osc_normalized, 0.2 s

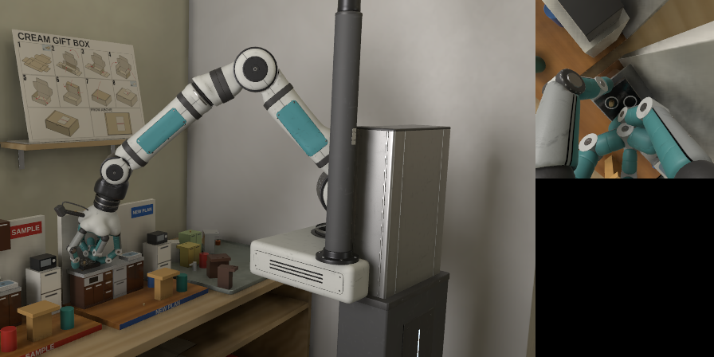R 535 407 123, 28 15 -95, 18 -98 -11, 46, tips 0 -36 146, -13 4 121, 10 27 137, -9 27 137, 20 7 93. Base. Camera -687 1110 534, 66 -74 -14, -74 -67 3

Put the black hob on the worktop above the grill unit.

[0.000, 0.001, -0.025, 0.000, 0.000, 0.000, 0.61, 0.000, 0.000, 0.000, 0.000, 0.000, 0.000, 0.000, 0.000, 0.000, 0.000, 0.000, 0.000, 0.000, 0.000, 0.000, 0.000, 0.000, 0.000]
